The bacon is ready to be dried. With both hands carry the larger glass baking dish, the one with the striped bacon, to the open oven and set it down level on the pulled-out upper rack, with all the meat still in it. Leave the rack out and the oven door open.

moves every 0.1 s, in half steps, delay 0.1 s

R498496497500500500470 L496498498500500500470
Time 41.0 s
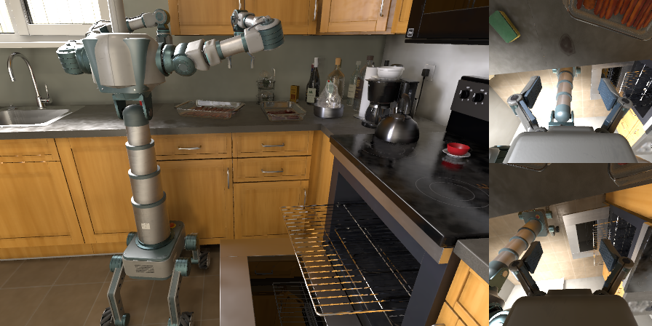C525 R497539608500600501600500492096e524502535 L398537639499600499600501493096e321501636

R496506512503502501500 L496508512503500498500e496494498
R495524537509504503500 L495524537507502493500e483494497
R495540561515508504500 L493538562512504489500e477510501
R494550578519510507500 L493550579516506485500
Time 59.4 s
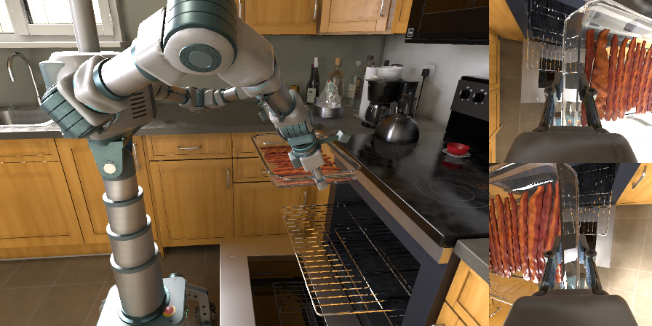C525 R553595419543584533514530406026e484503351 L540596513551584480513470406026e448570566

R493540500e508544509 L496542501e504552495
R492538498e509544506 L493538500500500500500e507550496
R492536498e507544503 L493534500e507550496
R493532497e507542503 L493530500e507548496
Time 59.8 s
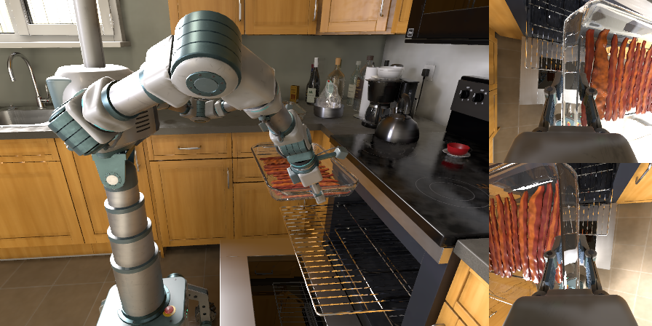C525 R553605419543584533514529405026e485511353 L540607513550584480513470406026e448582566

R493532497e507540503 L494532499e507546496
R493528497e507538503 L494530499e508544497
R493530500e507540503 L494530502e508544497
R493530500e507540503 L494528502e509544499
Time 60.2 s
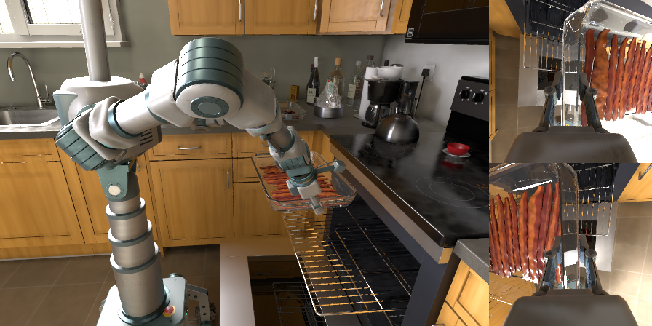C525 R553614419543584532514529405026e486519353 L540616513550584480513470406026e448592566

R493534497e508542502 L496532501500500500500e511546498
R493532497500500500500e507542500 L494532499e509548496
R493534497e508542502 L493534500e508548497
R494532499e508542502 L493532500e509548499
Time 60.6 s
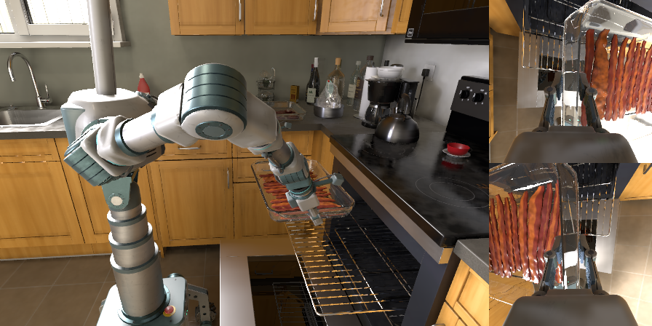C525 R553625419543584532514529405026e487530353 L540626513550584480513470406026e449605566

R493536500e510544501 L494534502e509550499
R492534498e509544499 L496534501e511548498
R493532497e509542499 L494532499500500500500e511548498
R493532497e510542501 L493530500e511548498
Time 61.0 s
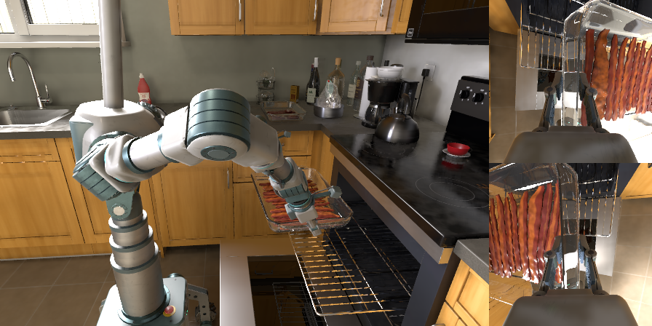C525 R553633419543584532514529405026e488536353 L540635513550584480513470406026e450613566

R494534499500500500500e511542502 L496534501e511548498
R493534500e510542501 L496534501e510548501
R493536500e512544499 L496536501e510550501
R492534498e511544498 L494532502e512550499
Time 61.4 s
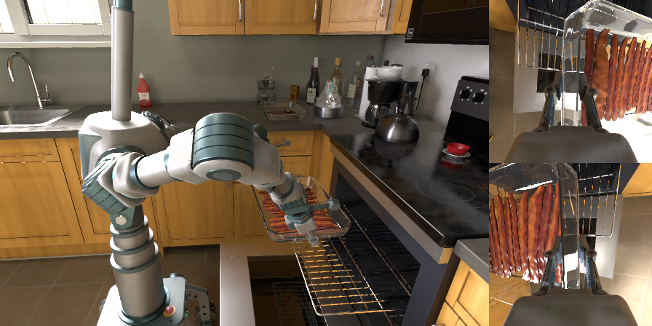C525 R553643419543585532514529405026e490545352 L540644513550584480513470406026e451624567

R493534497e512544499 L494534502e511552498
R494532499e512542499 L496532501e512550499
R494534499e512544499 L496534501500500500500e512550499
R492536498501500502500e513544498 L496534501e512550499
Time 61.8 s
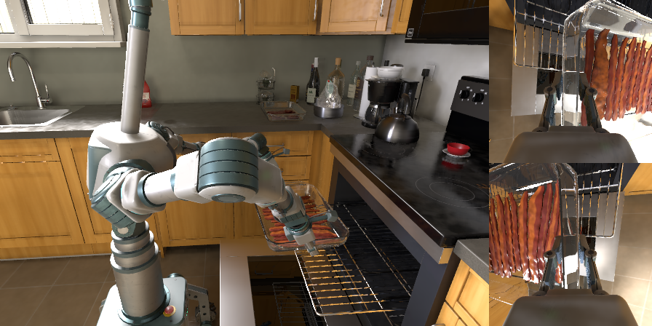C525 R553653419543585532513529405026e492557351 L540655513550584480513470406026e453638567

R493532497e511542498 L494530499e512548499
R494530499e511542498 L496530501e512548499
R493532500e512544497 L494532502e510550501
R494532499e511544495 L494532502e510550501
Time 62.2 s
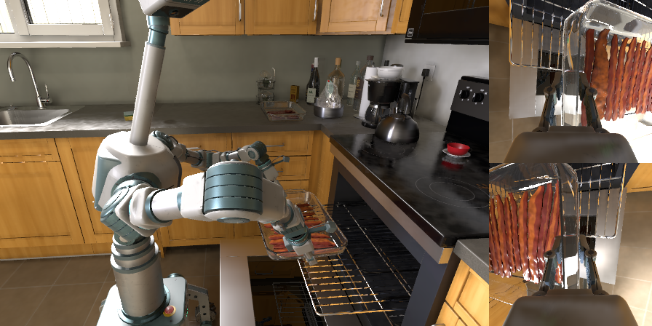C525 R552661419542585532513529405026e493564349 L540663513549585480513470406026e454646568

R494532499e511544495 L496532501e512550499
R494532499e512544497 L496532501e512550499
R494532499e511544495 L496532501e512550499
R494528499502500499500e510544493 L496528501e513548501
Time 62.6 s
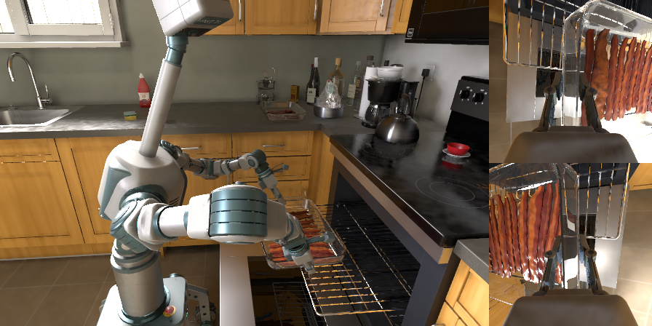C525 R553670419542585532513529405026e495574348 L539672513549585480514470406026e455657568

R494530499e511544495 L494528502e512550499
R493530500e511544495 L494530502e512552499
R494528499e510546493 L496530501e513552498
R494524499502500499500e508542494 L497524499e516550499
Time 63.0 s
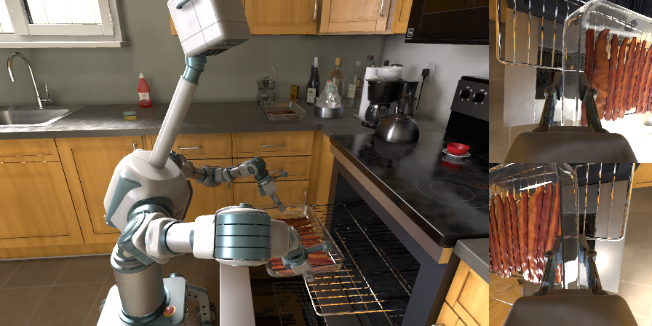C525 R552680419542585532513529405026e498586345 L539681513549585480513470406026e458670569

R494518499e506538494 L496518501501500497500e518546498
R494510499e504530495 L496510501e516538499
R497504499502500499500 L497504502e509528496
L497496502e506516494
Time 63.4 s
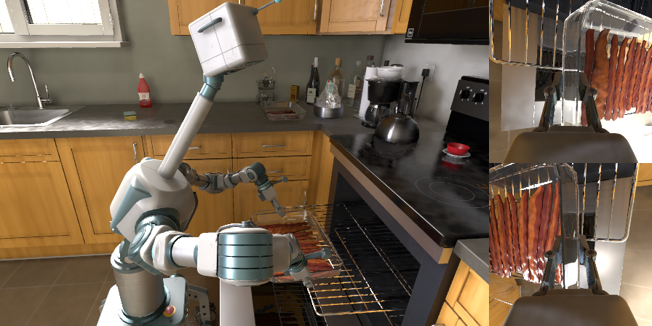C525 R553685419543584532514529405026e498592343 L540686513550584480513470406026e460679569

R494492499502500499500 L496492501501500497500e502508496
R493492497 Le501504497
hold
hold
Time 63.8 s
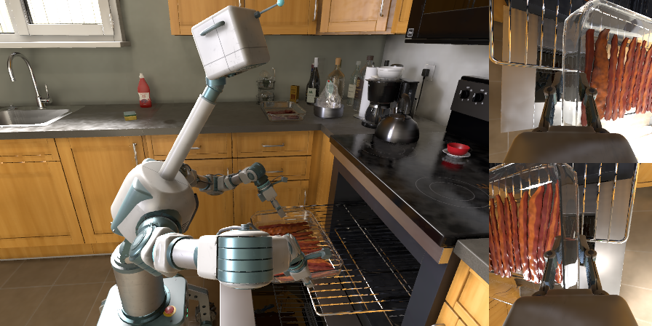C525 R553684419544584532514529405026e498592343 L540686513551584480513469406026e460680569

hold
R513494501e511510505 L517492503
R534492504502502499500e520522508 L540490507502502499500
R559492509502504499500e529538507 L570490511
R576490510502504499500e535550510 L586488515502502499500
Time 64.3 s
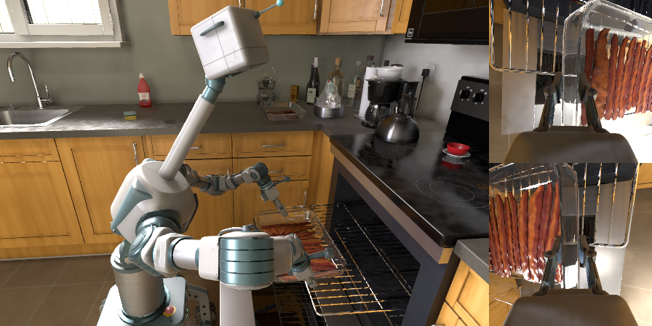C525 R556684420544584532513529405026e500594343 L544686513550584479512470406026e463679567

R583488510502504499500e539552520 L595486514502504499500
R586484510501504497500e539546527 L595482514
R584480511501504497500e538542528 L595480514501502497500
R583480510499504496500e535542534 L594478515501504497500
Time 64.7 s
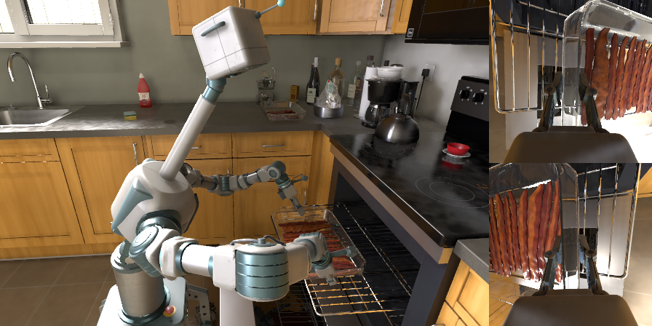C525 R576684423543585531510529405026e508605348 L567685517549584478509470405026e478674559

R576482510501504494500e535538539 L584478514
R568484508 L572480510
R555482507499502496500 L556480508
R542488506 L543488507
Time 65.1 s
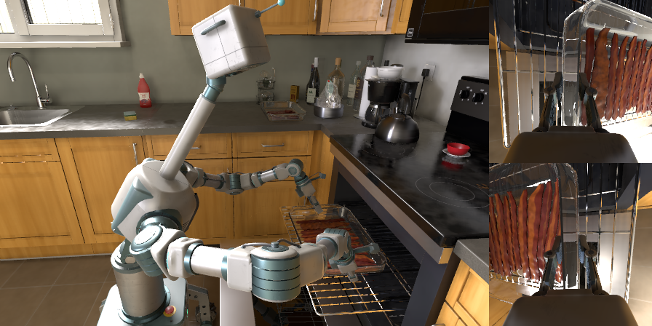C525 R593682425544584530508530405026e514611355 L586684519549584477507470405026e488667551

R532498505 L530498506
R521504503 L518502505
R507506500 L504504502
R499506498 L498504501
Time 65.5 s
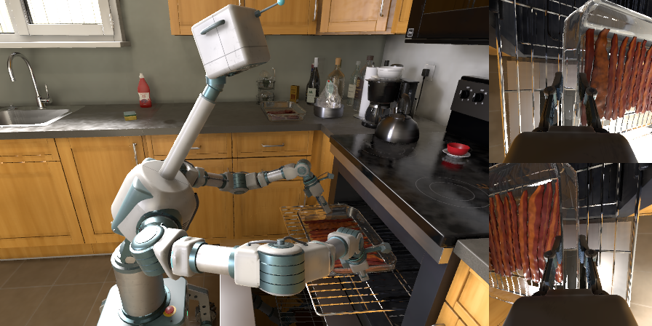C525 R600685426545584530509530405026e517614359 L593686520550584477507470405026e491666548

R494502499 L496502501
R494500499 L494500502
R494500499 L494498502
R493504497 L496500501
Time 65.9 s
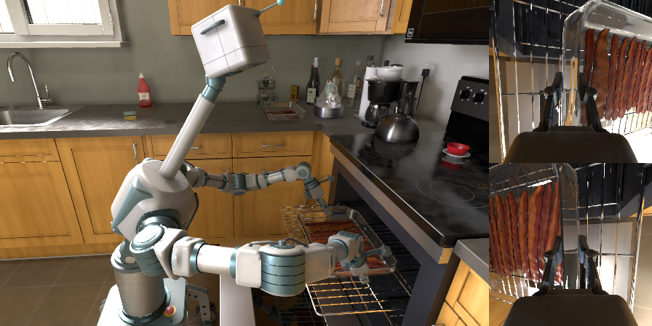C525 R600687426545584530508530405026e517615360 L593689520549584477507470405026e491666548

L496498501
hold
hold
R496502498
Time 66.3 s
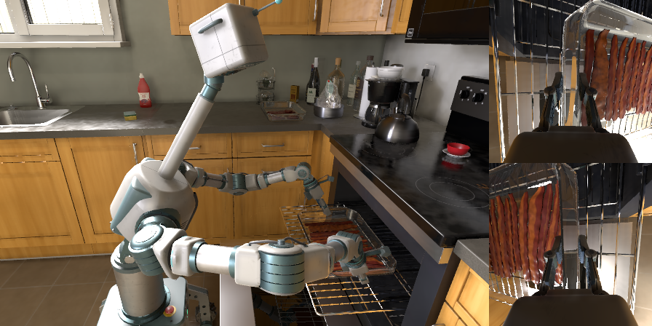C525 R600687426545584530508530405026e517615360 L593689520550584477508470405026e491666548

R497508499500500500538 L497504499500500500538
R496506498
R496500498 L496498501
R493488497 L494488502
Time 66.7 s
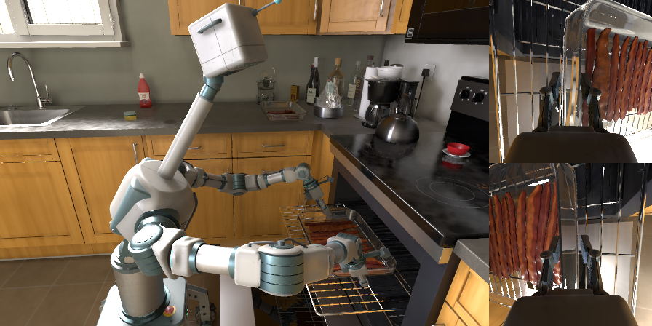C525 R600689426545584530508530405053e517615360 L592690520549584477508470405053e490667548

R491484497 L492482503
R482472491 L483470507
R470454484e485484474 L469452511
R455432479e476472463 L449434514
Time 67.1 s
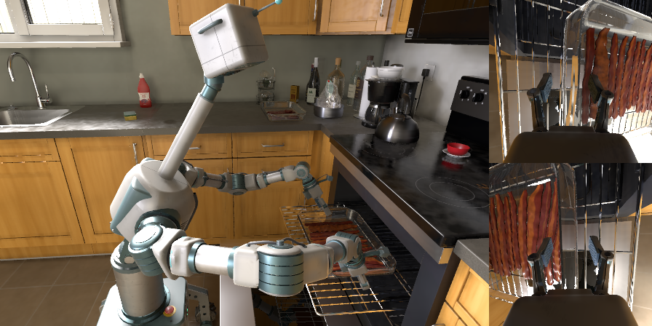C525 R598686425545584530508530405064e516613358 L591687521549584477508470405064e490667549

R443426475e467470454 L439426516
R431426476 L429428516
R422434477 L421434511
R416446481 L413446507
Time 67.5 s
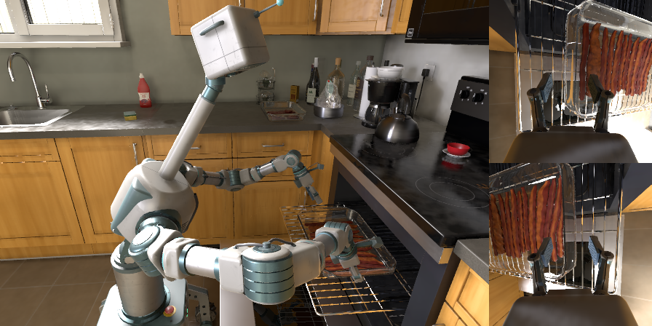C525 R585670420546583530508530405064e505604344 L577672525550584478508470405064e483666560

R412452484 L411452504e464498540
R412456486 L410458502
R416464489 L413466500
R430474491 L428476500
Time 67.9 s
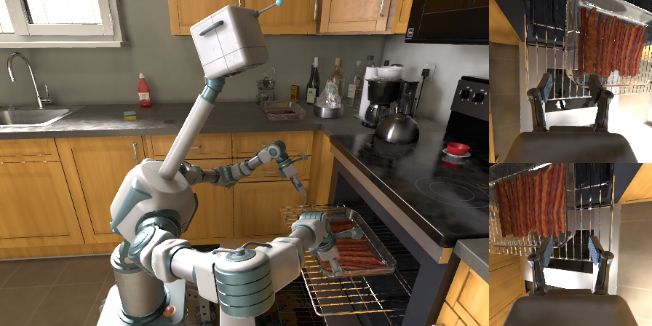C525 R569662416546583530508530405064e497600336 L560663525550583478508470405064e476665566

R446482495 L447482499
R470488498e494506492 L470490498
L489494498
R497498499
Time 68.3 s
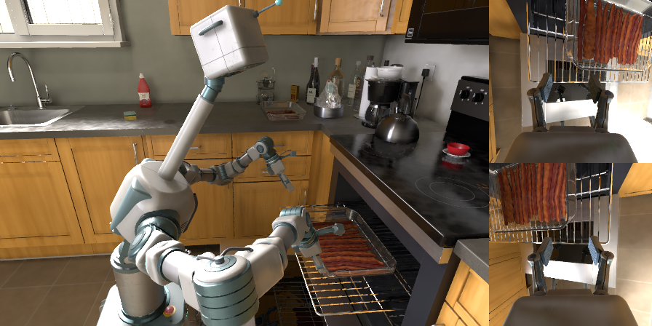C525 R557658415546584530508530405064e491600331 L549660525550584478508470405064e471665571

hold
hold
hold
R500496500
hold
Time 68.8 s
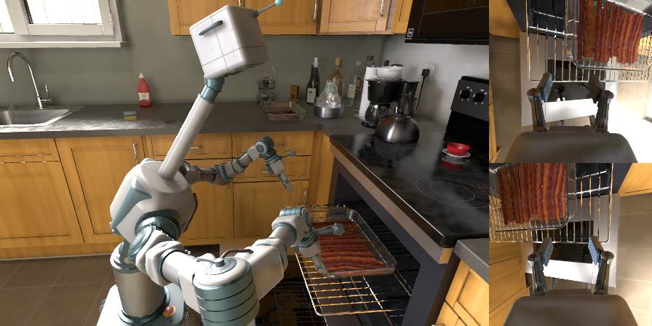C525 R557659415545584530508530405064e491600331 L549660525549584477508470405064e471665570

L500494500
hold
hold
hold
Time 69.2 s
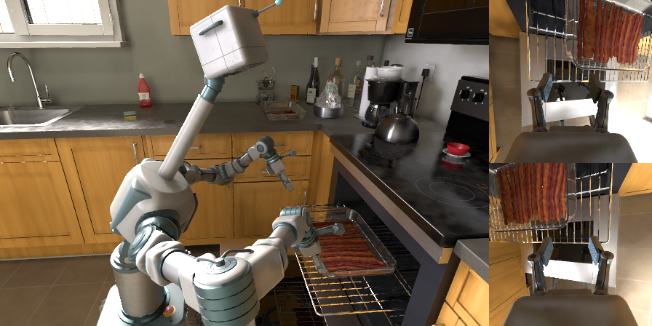C525 R557659415545584530508530405064e491600331 L549660525549584477508470405064e472665570

hold
hold
hold
hold
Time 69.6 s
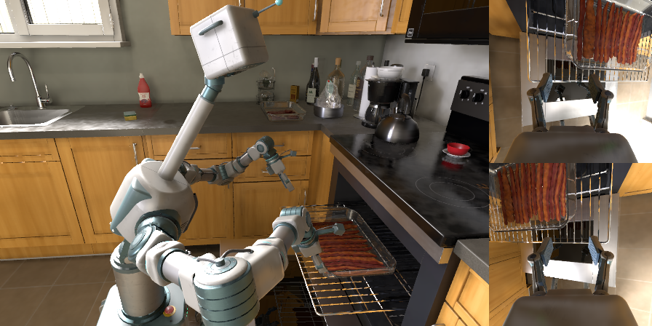C525 R557659415545584530508530405064e491600331 L549660525549584477508470405064e472665570

hold
hold
hold
hold
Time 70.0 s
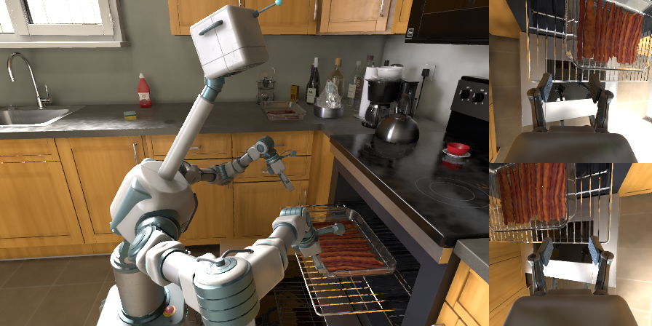C525 R557659415545584530508530405064e491600331 L549660525549584477508470405064e472665570

done
